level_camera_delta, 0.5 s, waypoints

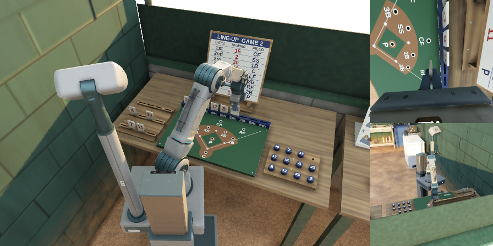R 226 1041 1125, -1 100 0, 41 0 91, 5. Base. Camera 1990, -4 71 70, 100 5 0

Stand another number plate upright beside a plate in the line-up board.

R557544533500500500495 B500500500
